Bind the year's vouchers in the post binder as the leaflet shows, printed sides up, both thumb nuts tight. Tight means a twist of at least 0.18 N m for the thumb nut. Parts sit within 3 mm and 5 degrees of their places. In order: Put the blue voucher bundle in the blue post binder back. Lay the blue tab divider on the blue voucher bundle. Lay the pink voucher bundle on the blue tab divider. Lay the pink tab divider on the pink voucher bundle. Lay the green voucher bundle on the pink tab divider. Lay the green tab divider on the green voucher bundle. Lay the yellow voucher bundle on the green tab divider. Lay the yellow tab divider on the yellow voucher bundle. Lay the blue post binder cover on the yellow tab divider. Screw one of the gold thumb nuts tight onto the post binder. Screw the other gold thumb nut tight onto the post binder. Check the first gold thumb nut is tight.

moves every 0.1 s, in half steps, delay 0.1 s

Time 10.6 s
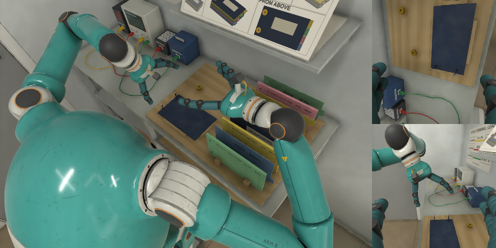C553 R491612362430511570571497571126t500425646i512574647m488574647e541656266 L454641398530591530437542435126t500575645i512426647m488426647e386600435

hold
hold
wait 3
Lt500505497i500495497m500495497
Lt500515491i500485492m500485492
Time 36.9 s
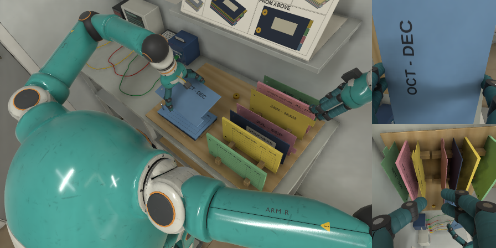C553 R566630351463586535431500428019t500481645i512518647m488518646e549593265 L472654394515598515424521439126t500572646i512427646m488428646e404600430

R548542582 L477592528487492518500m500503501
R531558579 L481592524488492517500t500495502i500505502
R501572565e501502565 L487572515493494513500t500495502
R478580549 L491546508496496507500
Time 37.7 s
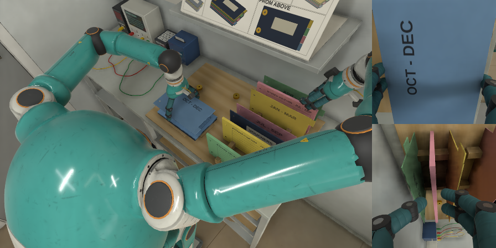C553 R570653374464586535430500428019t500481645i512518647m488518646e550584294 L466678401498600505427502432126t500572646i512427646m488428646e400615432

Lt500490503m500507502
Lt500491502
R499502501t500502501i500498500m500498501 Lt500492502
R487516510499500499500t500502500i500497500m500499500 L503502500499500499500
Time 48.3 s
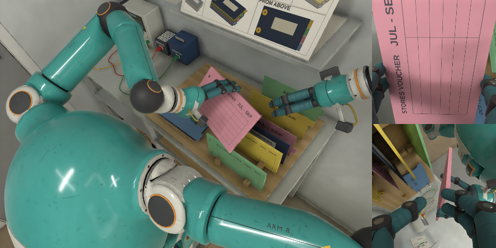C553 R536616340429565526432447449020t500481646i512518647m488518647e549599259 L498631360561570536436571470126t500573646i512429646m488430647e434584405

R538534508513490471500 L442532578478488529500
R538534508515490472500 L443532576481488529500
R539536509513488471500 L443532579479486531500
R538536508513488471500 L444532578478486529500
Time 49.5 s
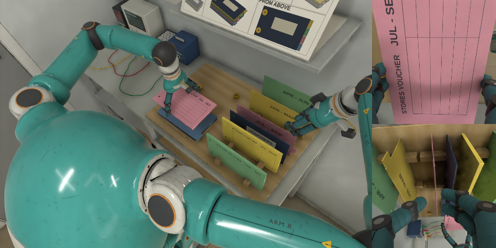C553 R551648350463586535430500428020t500481646i512518647m488518647e549601258 L467670399503600507426506433126t500572646i512429646m488430647e400610433

R488526511501500499500 L494532508497498506500
R494510503
hold
hold
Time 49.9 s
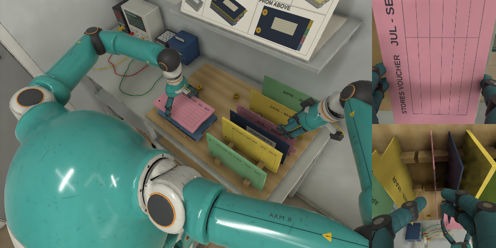C553 R549653352464586536430500428020t500481646i512518647m488518647e549599260 L465676401499600504427502432126t500572646i512429646m488430647e400615433

hold
hold
R500500500
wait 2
R487516510497500500500t500506500i500495500m500495500 L504500502496500498500
R477530519 L506502503493500496500
R478532518499500499500t500501500i500499500m500499500 L503508503
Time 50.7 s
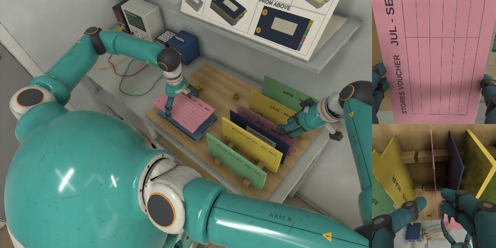C553 R548654353464586535430500428018t500482646i512517647m488517647e549599260 L466676400499600504426502432126t500572646i512429646m488430647e399615433

R487528512t500505498i500495499m500496499 L500510500
R493524510t500501500i500498500m500498500 L499512499
R497520511 L500514500
R500514511 L500522500
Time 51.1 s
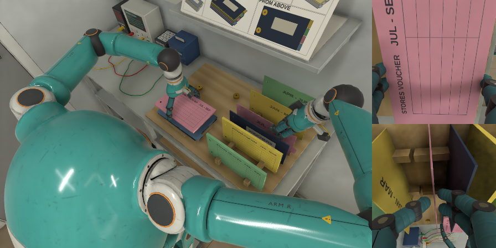C553 R545661356464587535430500428008t500487645i512512646m488513646e550595264 L466678401501600502427502432126t500572646i512429646m488430647e398617433

R498510507 L500530500
R497506503 L500534500
R499502501 L500532500
L500520500
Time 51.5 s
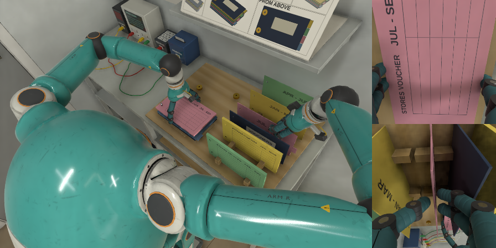C553 R544663358464587535430500428009t500486646i512512647m488512647e550593267 L466684401501600502427502432126t500572646i512429646m488430647e398620433

L500506500
hold
hold
R497500497t500506500i500495500m500495500 L500502500t500491503i500508502m500508502
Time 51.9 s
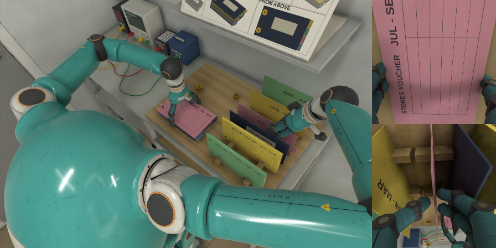C553 R544663358464587535430500428009t500486646i512512647m488512647e550593267 L466687401501600502426502432126t500572646i512429646m488430647e398622432

R494500494500502500500 Lt500501500i500500501m500500501
Rt500506500i500494500m500495500 Lt500501500i500499500m500498500
Rt500505500i500495500m500495500 L500494500t500502499i500498500m500497500
Rt500511494i500491496m500491496 L500482500t500503498i500497499m500497499
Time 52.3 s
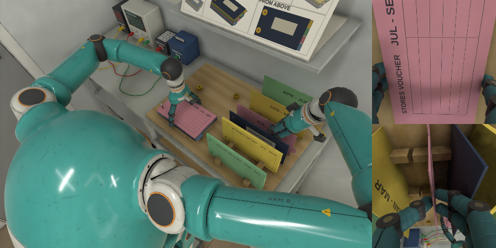C553 R544663357465587535430500429000t500491646i512508647m488509647e550594266 L466688401501600502426502432126t500575646i512427646m488428647e398622432

Rt500522486i500483490m500483490 L501466499t500508495i500491496m500492496
Rt500530479i500477486m500477486 L503446492502500496500t500516489i500484490m500484490
Rt500529480 L505430485506502492500t500514491i500485490m500484490
Ri500477487m500477487 L509428478510506488500
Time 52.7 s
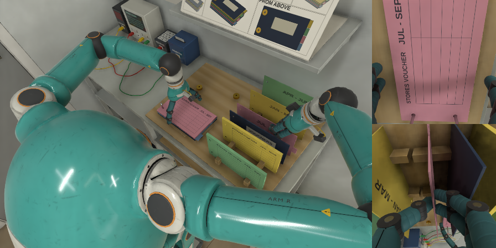C553 R544663357464587535430500429000t500494645i512506646m488507646e550594266 L466680400502600502427503432126t500583641i512419643m488420643e398618433

Rt500528481 L513434471513508485500
L515438466513510482500t500501499
R501496499 L515440464515510481500
R509480492 L516442462515508481500
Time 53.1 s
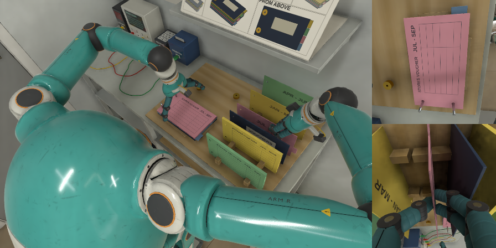C553 R544663357464587535430500429000t500494645i512506646m488507646e550594266 L469666394514598510424517437126t500592635i512409635m488409636e400610432

R517458483 L516442462515508481500
R528432474 L516442462513510479500
R535412464 L516442462515510478500
R538406461 L516442462516510479500
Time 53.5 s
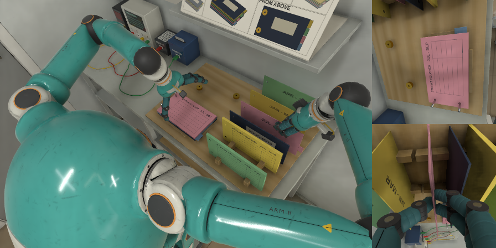C553 R547654354465587535430500429000t500494645i512506646m488507646e549598261 L473653387530593519424536445126t500592634i512409635m488409636e405602430

R538406461 L516442462515510481500
R535404464500500503500 L515442464515510481500
R525408465497502506500 L515444464515510481500
R492430474490506515500 L516444465516508479500
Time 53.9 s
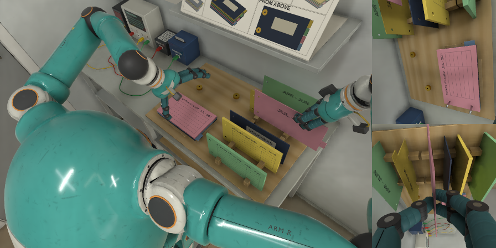C553 R555634345464586536429500429000t500494644i512506646m488507646e549602258 L477640379546585527427553456126t500592634i512409635m488409636e411594427

R459454486485510525500 L516444462516510479500
R442470494484514532500e498484504 L516442462516510479500
R439478497484514532500 L518444464513510479500
R436482497484514532500 L522446460513508479500
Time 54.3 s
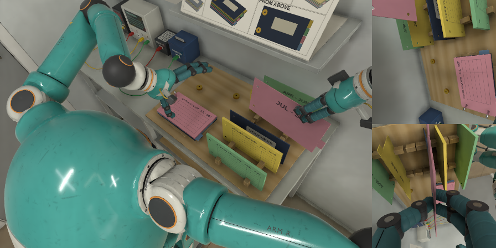C553 R549622341453583531426482436000t500494644i512506646m488507646e549600259 L481627371560573532434568468126t500592634i512409635m488409636e417585421

R434480497484514532500 L529452458515508481500
R436482497484514532500 L542472454512508486500
R439482497484514532500 L552496453507504490500
R438482496484514532500 L558516453503502494500
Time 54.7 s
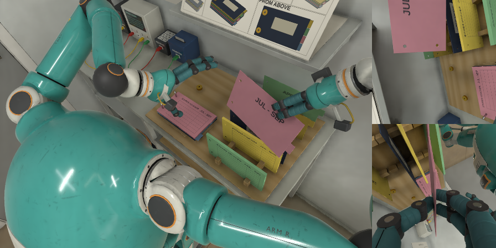C553 R535618341438574527426458447000t500494644i512506646m488507646e548600258 L488618362571561535442579479126t500592634i512409635m488409636e424579413

R439482494485514531500 L559526455
R453486497488512525500 L558530459
R469490499491506517500 L555530462
R484496498 L543524470
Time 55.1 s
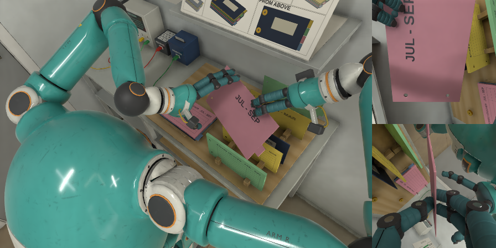C553 R522614340426562526433437460000t500494644i512506646m488507646e548602256 L500622352573559535444580480126t500592634i512409635m488409636e435580403

R496500498500502503500 L529514481
L514506492
L504502496
hold
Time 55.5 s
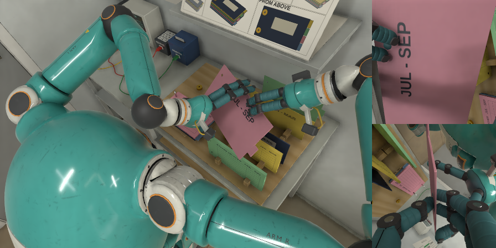C553 R520614340425560527435434463000t500494644i512506646m488507646e548603255 L507626347573559535444581480126t500592634i512409635m488409636e440582397

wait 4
L499502501
hold
hold
hold
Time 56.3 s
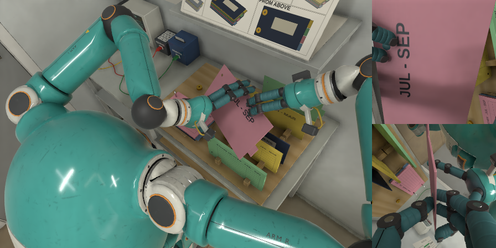C553 R520614340425560527435434463000t500494644i512506646m488507646e548603255 L507626347573559535444581480126t500592634i512409635m488409636e440582397

L503498503506500497500t500492506i500508506m500509507
L506498506509498495500t500489508i500512508m500513508
L504498504507498496500t500488508i500512508m500514509
L501500501t500488506i500512507m500514506
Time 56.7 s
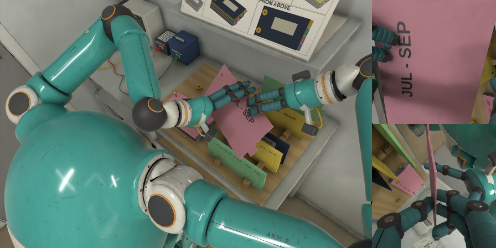C553 R520614340425560527435434463000t500494644i512506646m488507646e548603255 L508626348574556538446583483126t500584640i512417641m488418642e440582396

Rt500527483m500476487 Lt500489504i500511505
Lt500495502i500503502m500504502
Lt500486504i500511503m500512504
Lt500474506i500521505m500522506
